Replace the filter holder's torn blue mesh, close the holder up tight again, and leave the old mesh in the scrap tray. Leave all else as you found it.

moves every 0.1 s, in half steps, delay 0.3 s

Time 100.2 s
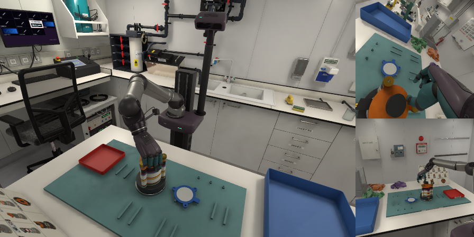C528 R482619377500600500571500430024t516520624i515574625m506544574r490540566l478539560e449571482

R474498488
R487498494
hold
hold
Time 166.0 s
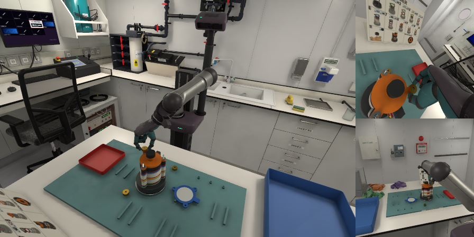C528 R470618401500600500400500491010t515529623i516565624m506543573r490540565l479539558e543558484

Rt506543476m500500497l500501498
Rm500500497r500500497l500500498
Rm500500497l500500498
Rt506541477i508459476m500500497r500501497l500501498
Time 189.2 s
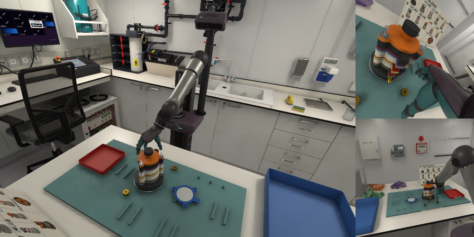C528 R474643425500600500419500442096t515488623i521605625m504605625r487602622l472601604e532540504

R499394503
R499366503
R498356501500496500500
R500376487502472499500
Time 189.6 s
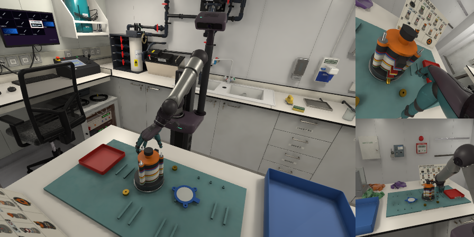C528 R474638425500600500418500442096t515488623i521605625m504606625r488607621l472604602e531538508

R501406474502444499500
R500444466502424499500
R500468461500416500500
R502484459498414501500
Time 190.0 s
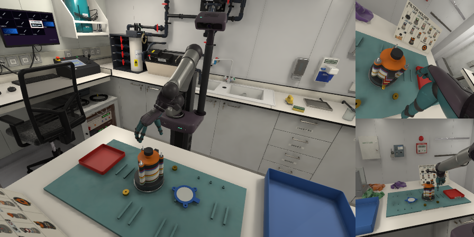C528 R474617424500600500421500439096t515488623i521605625m504606625r488607621l472603603e523533521

R502490459496414501500
R501494457496412500500
R502498454497406499500
R503498450497400499500
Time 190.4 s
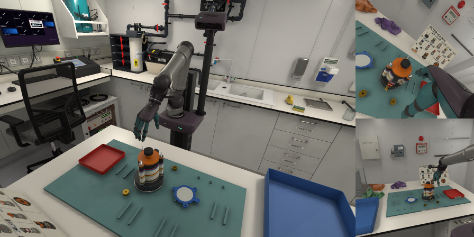C528 R474610418500600502455502411096t515488623i521605625m504606625r488607621l472603603e512530523

R504500447497396499500e469528394
R504498447497392497500e461538384
R504500447499392496500
R504500447499392496500
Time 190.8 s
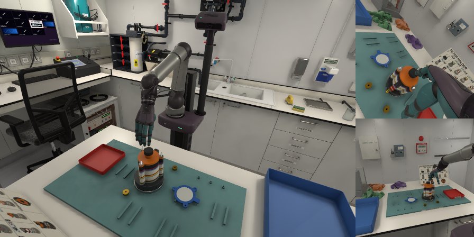C528 R475609410499600501505502400096t515488623i521605625m504606625r488607621l472603603e507532513

R503506450499394496500
R503512456499402498500
R500524472501432497500
R500532487501462497500
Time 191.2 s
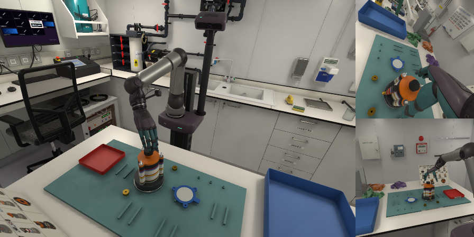C528 R475608401499600500562501421096t515488623i521605625m504606625r488607621l472603603e500539494

R499528498
hold
hold
hold
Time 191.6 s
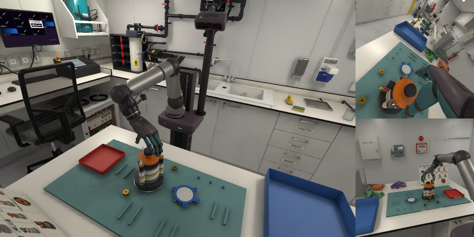C528 R476612395500600500589501455096t515488623i521605625m504606625r488607621l472603603e492548480

hold
hold
hold
hold
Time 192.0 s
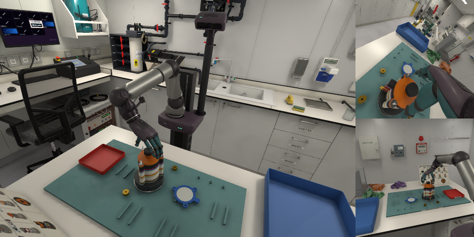C528 R476614395500600500590500457096t515488623i521605625m504606625r488607621l472603603e491549479

hold
R499510503
R499522503497502499500
R497544503e505508490
R497556503
R497554503
R499544503t500505501i500495501m500493500r500493500l500495503
R499526503t500511502i500488501m500487501r500487500l500491504
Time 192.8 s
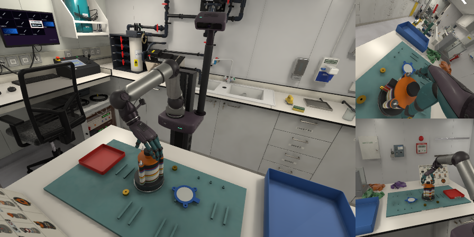C528 R476617395501600500590499456096t515488623i521605625m504606625r488607621l472603603e492550479

Rt500508501m500488500r500488500l500495503
Rt500506500i500504499m500495500r500495500l500496502
Rt500511502i500500501m500499500l499502499
Rt501532502i500487503m500493501
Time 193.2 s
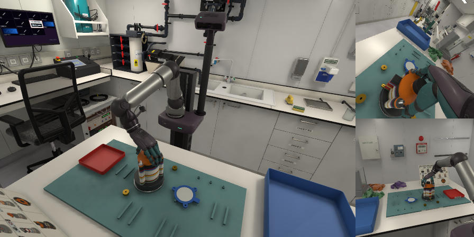C528 R476625395501600499590499456092t515493624i521600626m504600625r488600621l472598606e492551477

Rt502550496i499470503m500486500
Rt503556493i499468503m500483500
Ri499469502
R497502503i499470502
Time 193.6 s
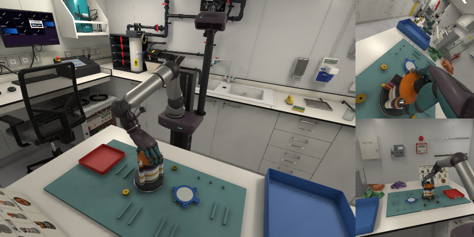C528 R476625395501600499590499456088t515497625i521602626m504598625r488595621l473593608e492551477

Rt503555492i499470502
Ri499470502
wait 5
R497492503
R497482503
R499468503
R499454503
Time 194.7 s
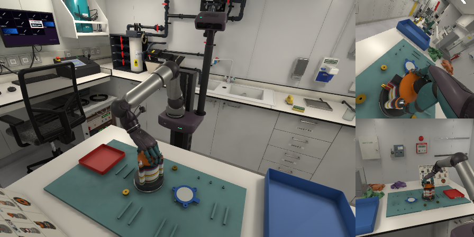C528 R476625395501600499590499456086t515498625i522600626m503597626r488595621l473593608e492551477

R499446503i497469502m501483498
R499446503
R499448503
R499448503
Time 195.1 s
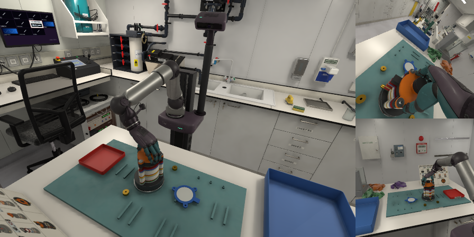C528 R476621395501600500590499456085t515499625i522600626m503597626r488595621l473593608e492550478

R499452503
R499456503
R499468503
hold
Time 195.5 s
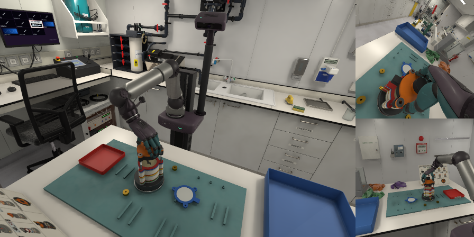C528 R476612395501600500590499456085t515499625i521600626m503597626r488595621l473593608e492549480

hold
hold
hold
R485498499499504498500
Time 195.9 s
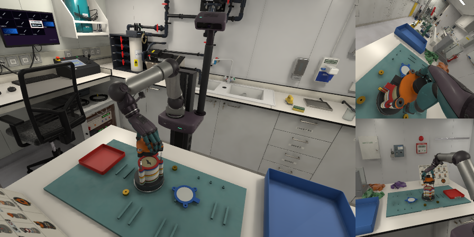C528 R475608395500600499590499456085t515498625i521600626m503597626r488595621l472593608e491549480

R467498491499510498500
R437500479501520497500
R409500468503528497500
R389502461503534497500
R379502456503538497500e431568453
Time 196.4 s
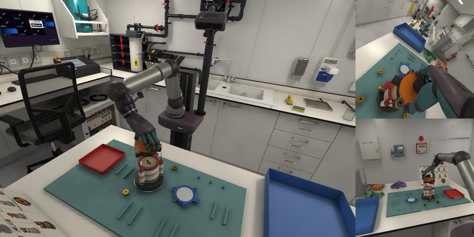C528 R473608394501600499588499453085t515498625i521600626m503597626r488595621l472594608e490549480

R374504455502540495500e423578454
R375508457502540495500i498469502m502483499
R379524458502538495500
R387546461502536495500
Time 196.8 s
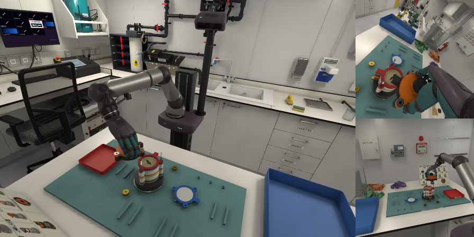C528 R455609387503600501578498437085t515498625i521600626m503597626r488595621l472594608e481557474

R409574468500528496500
R432598479501522497500
R459614488
R479624495500508500500
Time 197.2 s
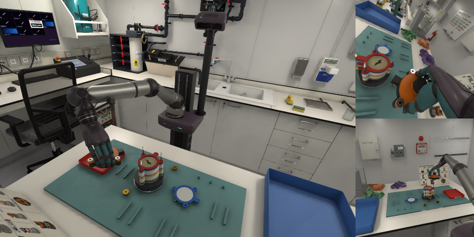C528 R436614379507600502562497422085t515498625i521600626m504597626r488595621l472594607e467572468

R494628500
R499626503
R501610504e506528483
R500590504
